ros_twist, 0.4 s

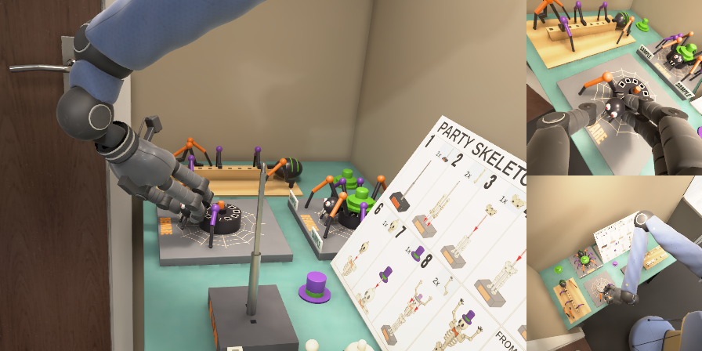R 644 -209 857, 68 -9 -73, 12 -96 24, 28, tips 0 -27 176, 15 25 178, -15 23 178. Base. Camera 20 -826 1276, 75 55 -37, 61 -79 8

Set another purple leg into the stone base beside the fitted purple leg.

twist: {linear: {x: 0.001, y: 0.001, z: 0.000}, angular: {x: 0.00, y: 0.00, z: 0.00}}
gripper: {position: 0.037}
thumb: {thumb_x: 0.000, thumb_y: -0.005, thumb_z: 0.002}
index: {index_x: 0.000, index_y: 0.005, index_z: 0.002}
middle: {middle_x: 0.000, middle_y: 0.010, middle_z: 0.002}
cmd_vel: {linear: {x: 0.000, y: 0.000}, angular: {z: 0.000}}
